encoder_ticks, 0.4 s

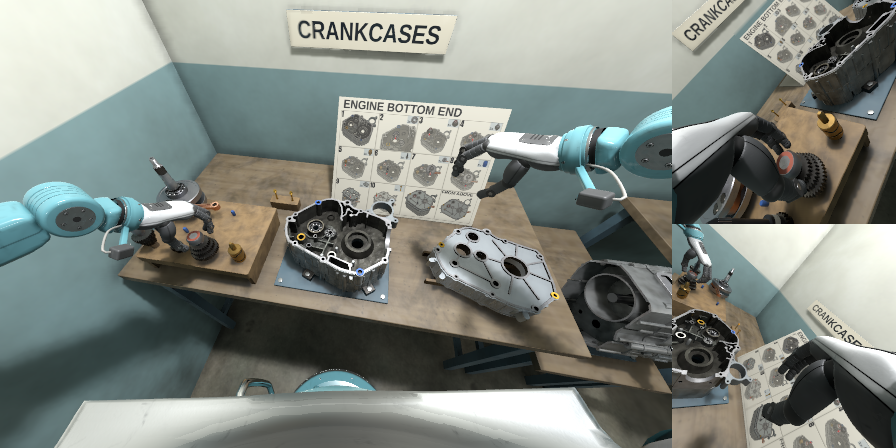R joints 66 82 -56 122 89 -41 -1, 473 -277 303, 23 18 -96, 74 60 29, 48, tips 15 15 125, 21 78 125, 4 78 126. L joints 53 79 -61 114 75 -42 2, 453 331 154, 0 0 -100, -84 54 -1, 50, tips 15 -14 125, 24 -79 125, 7 -79 126. Torso joints 315. Base. Camera 140 -2 603, 61 -1 -79, -2 -100 0
2797,2985,1415,3435,3066,1578,2034,48,15,15,125,21,78,125,4,78,126,2646,2944,1349,3343,2906,1568,2069,50,15,-14,125,24,-79,125,7,-79,126,315,0,0,2048

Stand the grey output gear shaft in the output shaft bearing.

2797,2985,1415,3435,3066,1578,2034,48,15,15,125,21,78,126,4,78,126,2645,2945,1349,3344,2905,1568,2070,38,15,-20,125,24,-74,125,7,-73,126,315,0,0,2048
